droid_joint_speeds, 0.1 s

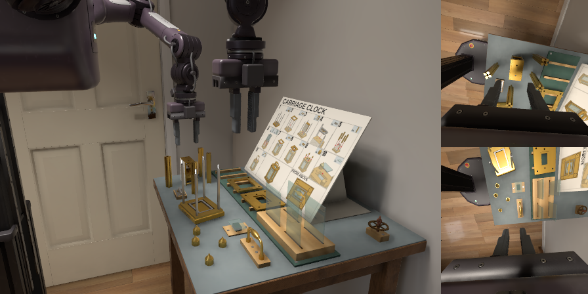R joints 119 53 -116 125 -78 13 70, 393 -205 283, 0 1 -100, 100 0 0, 20. L joints 102 52 -124 122 -64 -6 72, 372 212 151, -1 -1 -100, 99 11 -1, 50. Torso joints 879. Base. Camera 168 -739 411, 30 91 -28, 95 -32 0

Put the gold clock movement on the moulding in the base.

[-0.02, 0.00, -0.01, 0.00, 0.01, -0.02, 0.00, 0.81, -0.47, 0.06, 0.18, -0.23, 0.08, -0.24, -0.27, 0.54, 0.007, 0.000, 0.000, 0.00]
